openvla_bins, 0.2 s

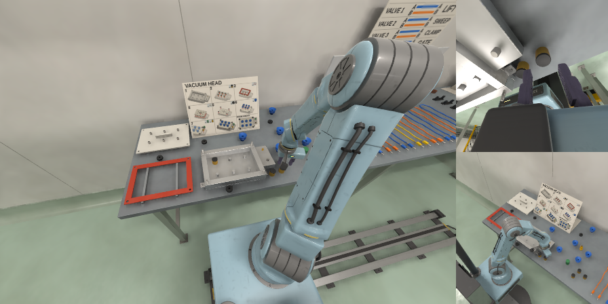R 243 45 700, -1 66 75, 99 10 -8, 39. Base. Camera 625, 0 -66 -75

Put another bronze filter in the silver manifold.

130 134 133 128 130 128 137 128 128 128
